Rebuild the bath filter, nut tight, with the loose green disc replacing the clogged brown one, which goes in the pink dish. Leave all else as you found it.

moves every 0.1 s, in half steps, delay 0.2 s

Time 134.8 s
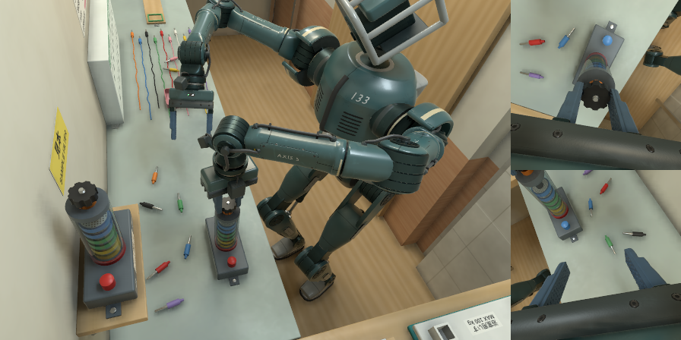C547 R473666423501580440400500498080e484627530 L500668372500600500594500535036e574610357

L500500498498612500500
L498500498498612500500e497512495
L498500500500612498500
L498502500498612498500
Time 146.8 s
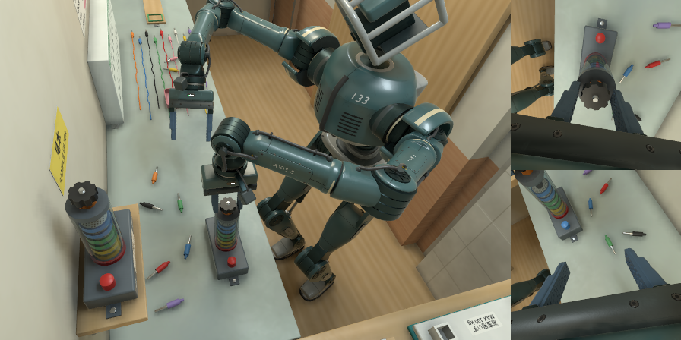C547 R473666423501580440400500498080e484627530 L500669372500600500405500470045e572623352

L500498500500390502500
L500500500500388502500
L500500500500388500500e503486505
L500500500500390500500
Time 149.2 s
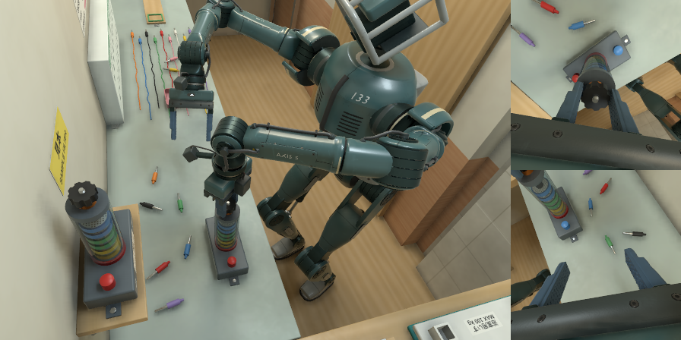C547 R473666423501580440400500498080e484627530 L500669372500600500554500584037e573609358

L500500500500582500500e499510494
L500500500500600500500
L500502498500602500500
L498502498500604500500e499514494
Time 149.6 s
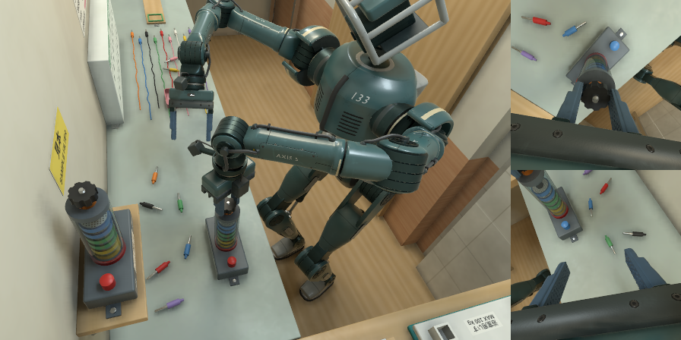C547 R473666423501580440400500498080e484627530 L500669372500600500578500563037e574610357

L498502498500604500500
L498502498500604500500
L498502498500604500500e497514493
L498502498500604498500
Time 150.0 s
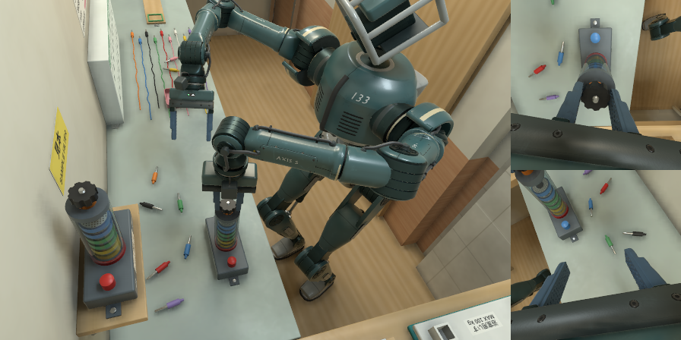C547 R473666423501580440400500498080e484627530 L500669372500600500600500491037e574613355

L496502497498604498500
L496502497498604500500e494510499
L496502497500602500500
L496502499498604500500
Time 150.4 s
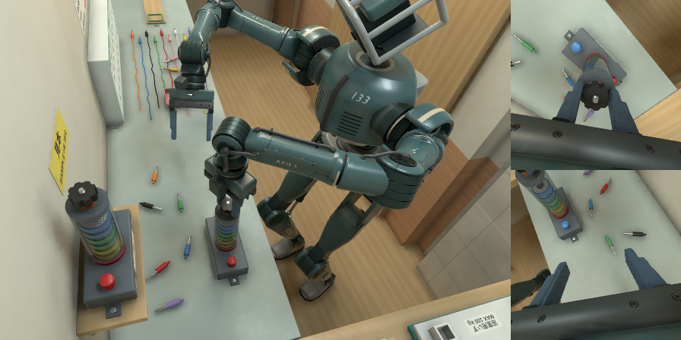C547 R473666423501580440400500498080e484627530 L500669372500600500564500423037e573617354

L496502499498606500500e494510499
L496502499500604500500
L496502499500604500500
L496502501500604500500e496510499
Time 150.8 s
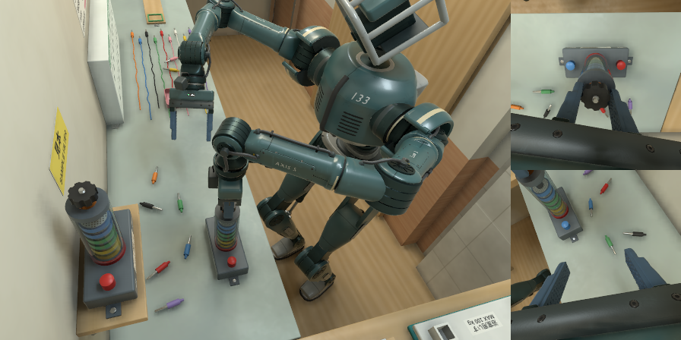C547 R473666423501580440400500498080e484627530 L500669372500600500493500400037e573619353

L496502501500604500500
L496502501500604500500e494506501
L496502501500604500500
L498502502500604500500
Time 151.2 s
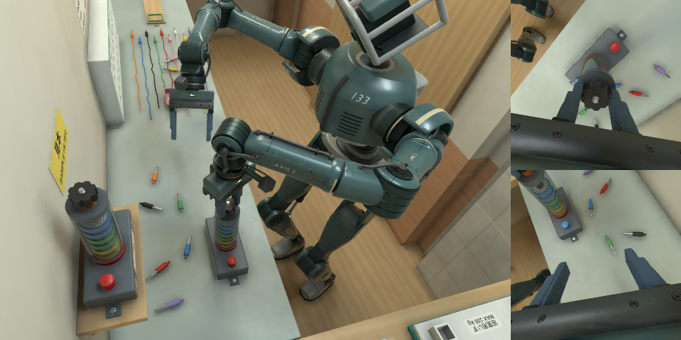C547 R473666423501580440400500498080e484627530 L500669372500600500425500434037e572622352

L497502504500602500500e496508499
L497502504500590500500
L497502504500578500500
L499502504500572500500
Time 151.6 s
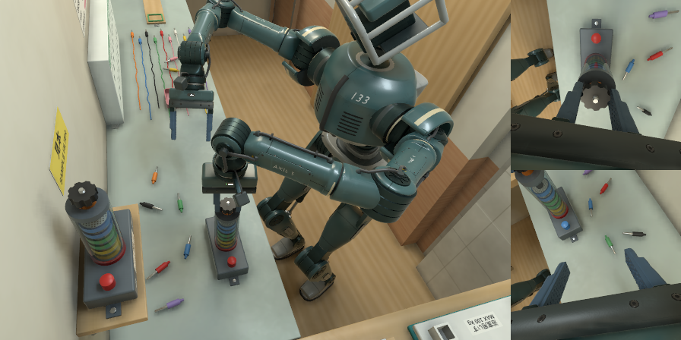C547 R473666423501580440400500498080e484627530 L500669372500600500400500504037e572624352

L500502502500570500500e498504500
L500502502500570500500
L500502502500570498500
L500502502500572498500e498502502
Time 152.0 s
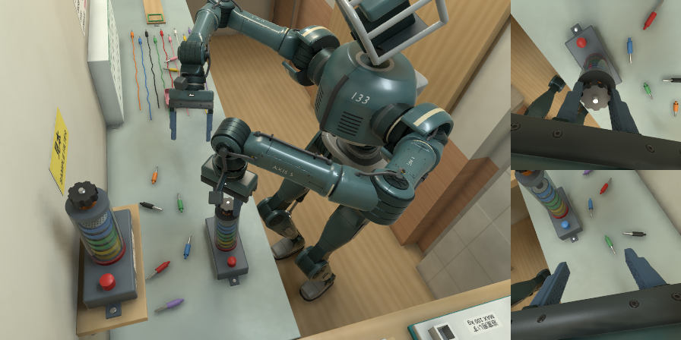C547 R473666423501580440400500498080e484627530 L500669372500600500416500554037e572625351

L498502500500566500500
L500502502500540500500
L500502500500516500490
L500502500500504500490
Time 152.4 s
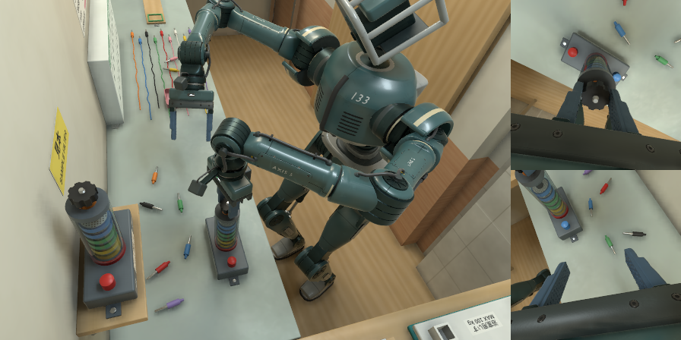C547 R473666423501580440400500498080e484627530 L500669372500600500452500588036e571626352

L500502500500502500490
hold
hold
L500502500500524500500
L500502500500546500500
